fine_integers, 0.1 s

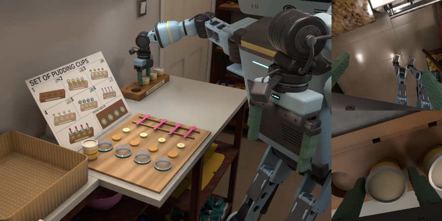R 189 -776 920, -2 -1 -100, -86 -51 2, 64. L 507 362 1224, 0 0 -100, 0 -100 0, 110. Base. Camera 970 736 1560, -47 -77 -43, -86 51 2
18868,-77597,91987,27161,-15429,-202,6365,50704,36197,122444,-31384,-22,35,11000,0,0,0

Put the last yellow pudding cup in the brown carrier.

18874,-77593,92199,27166,-15427,-234,6365,50702,36208,122456,-31384,-22,31,11000,-13,1,-1
